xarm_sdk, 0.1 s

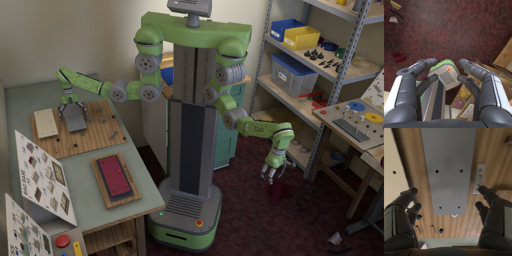R 115 -660 899, 1 1 -100, -65 76 0, 118, tips 18 -67 146, 18 67 146, -18 67 147, -18 -67 147. L 325 471 945, 0 0 -100, 85 -52 0, 40, tips 18 28 147, 18 -28 146, -18 -28 146, -18 28 146. Base. Camera 1493 362 2031, -78 -18 -60, -26 97 4
right.set_servo_cartesian([115.5, -659.8, 898.9, 179.8, 0.6, -139.4])
right.set_gripper_position(798)
right.move_thumb(18.3, -67.1, 146.5)
right.move_index(18.4, 67.2, 146.4)
right.move_middle(-18.4, 67.3, 147.0)
right.move_ring(-18.4, -67.4, 146.7)
left.set_servo_cartesian([325.2, 470.5, 945.3, 179.8, -0.1, 58.4])
left.set_gripper_position(266)
left.move_thumb(18.4, 27.6, 146.9)
left.move_index(18.4, -27.9, 146.1)
left.move_middle(-18.4, -27.9, 146.1)
left.move_ring(-18.4, 27.9, 146.1)
base.move(0.0, 0.0, 0.0)

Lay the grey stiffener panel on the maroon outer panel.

right.set_servo_cartesian([102.7, -668.5, 895.1, 180.0, 0.0, -139.4])
right.set_gripper_position(796)
right.move_index(18.4, 67.1, 146.5)
right.move_middle(-18.4, 67.2, 147.1)
right.move_ring(-18.4, -67.3, 146.8)
left.set_servo_cartesian([325.4, 470.8, 945.2, 179.8, -0.1, 58.4])
left.set_gripper_position(268)
left.move_index(18.4, -28.2, 146.2)
left.move_middle(-18.4, -28.2, 146.2)
left.move_ring(-18.4, 28.3, 146.2)
